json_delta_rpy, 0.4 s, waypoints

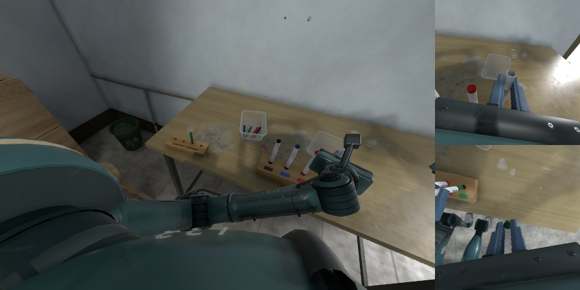R 497 -301 222, -1 0 -100, 44 -90 -1, 12. L 513 -142 152, 91 -24 -34, -26 -97 -1, 13. Base. Camera 101 36 496, 62 31 -72, 45 -89 0

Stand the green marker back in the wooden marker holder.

{"right": {"position": {"x": 0.0, "y": 0.0, "z": 0.1}, "grip": 0.00}, "left": {"position": {"x": 0.8, "y": 0.1, "z": -23.7}, "grip": 0.00}, "base": {"forward": 0.0, "left": -0.1, "turn_left": 0.0}}
